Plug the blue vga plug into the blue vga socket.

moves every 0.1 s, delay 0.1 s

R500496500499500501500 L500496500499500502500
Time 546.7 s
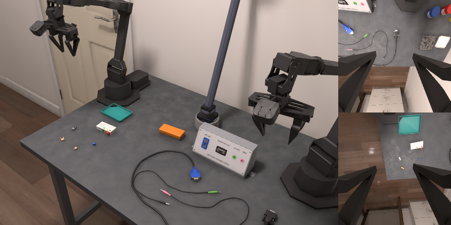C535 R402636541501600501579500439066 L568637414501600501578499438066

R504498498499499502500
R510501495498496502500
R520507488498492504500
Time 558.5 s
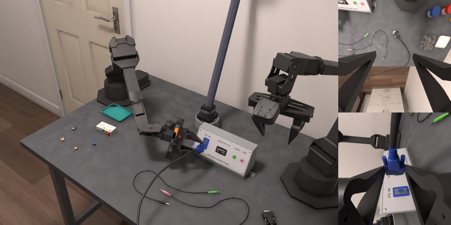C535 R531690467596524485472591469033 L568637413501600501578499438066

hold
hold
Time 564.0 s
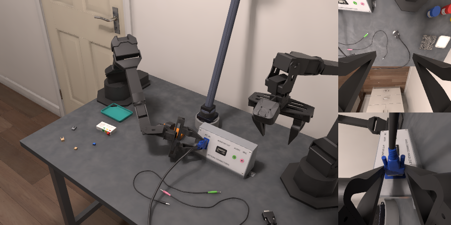C535 R533697480597522491476590463033 L568637413501600501578499438066

R545511563500482505500
hold
hold
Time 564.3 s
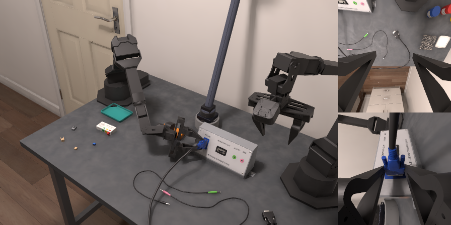C535 R533696480597523491475590463033 L568637413501600501578499438066

hold
hold
R536504546499486503500
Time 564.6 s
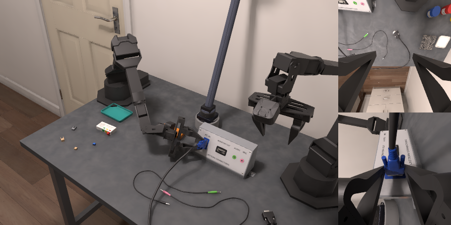C535 R533696480597523491475589463033 L568637413501600501578499438066

R526498530498491502500
R514491514497495501500
R504486499496500499500
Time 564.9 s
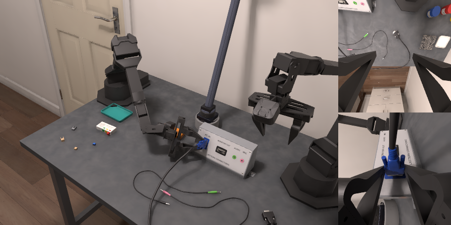C535 R533697480597524491474589462033 L568637413501600501578499438066

R495481488496503498500
R489477480495505498500
R487477478495506498500
R488477479
R495480487496503498500
R501484494496501499500
R502485496
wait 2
R502485496496500499521
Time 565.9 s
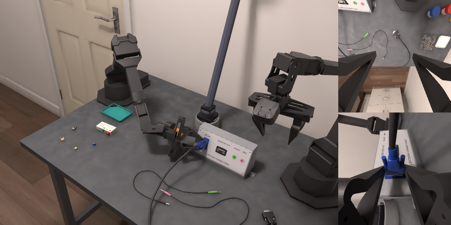C535 R533697480597524491474589462033 L568637413501600501578499438066

hold
R503484497497500498500
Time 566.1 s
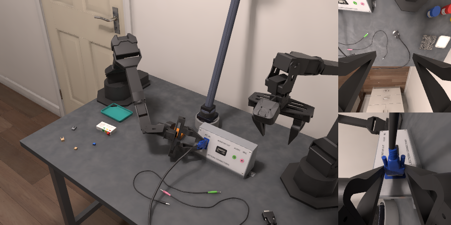C535 R533697480596525490473589462042 L568637413501600501578499438066

hold
R502483497
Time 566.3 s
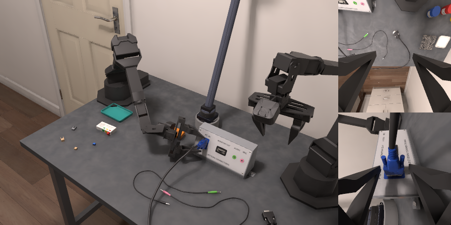C535 R533697480596525490473589462054 L568637413501600501578499438066

R496480498
R489475499496500497500
R477470501
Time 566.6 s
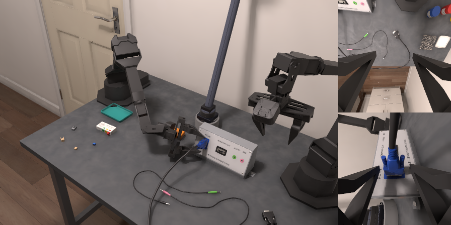C535 R533697480596525491474589462054 L568637413501600501578499438066

R466463500
R461455500
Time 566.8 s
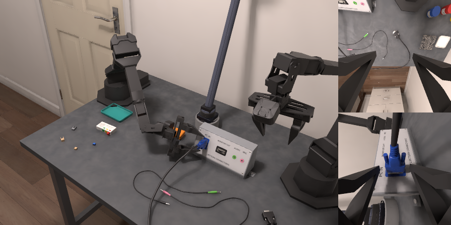C535 R530695481597524491474589462054 L568637413501600501578499438066

R461450500497501498500
R465447502
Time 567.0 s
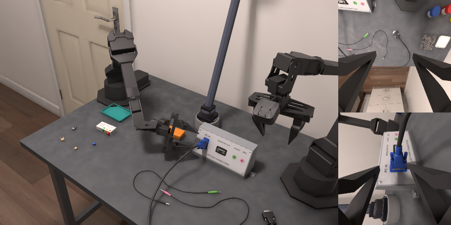C535 R524691481597524490474589461054 L568637413501600501578499438066

R469449503498500499500
R474456503
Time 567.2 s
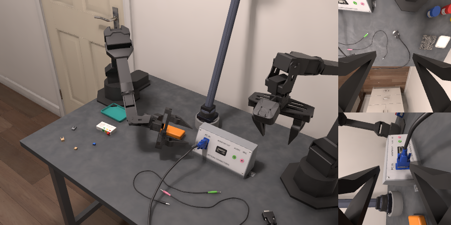C535 R519685482597524490475589462054 L568637413501600501578499438066

R480464502
R487473502
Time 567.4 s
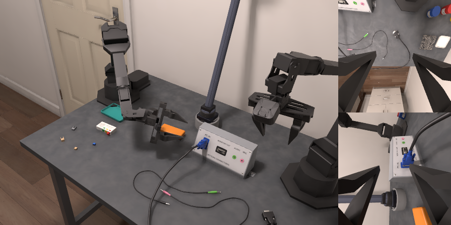C535 R515680482597524490474589462054 L568637413501600501578499438066

R493479501
hold
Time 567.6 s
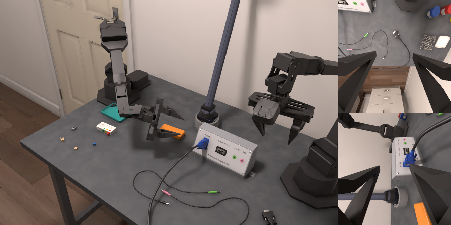C535 R513678482597524491474589462054 L568637413501600501578499438066

hold
hold
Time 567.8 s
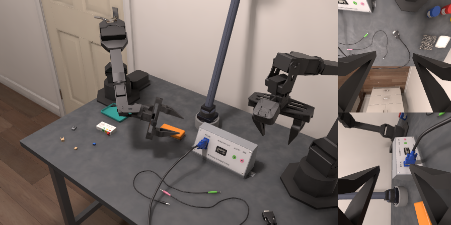C535 R513678483597524491474589462054 L568637413501600501578499438066

hold
hold
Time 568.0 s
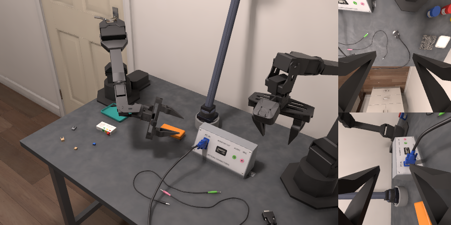C535 R513678483597524491474589462054 L568637413501600501578499438066

hold
hold
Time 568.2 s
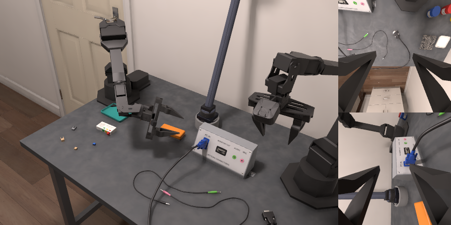C535 R513678483597524491474589462054 L568637413501600501578499438066

hold
hold
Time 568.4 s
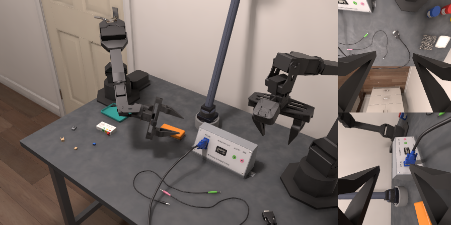C535 R513678483597524491474589462054 L568637413501600501578499438066

done
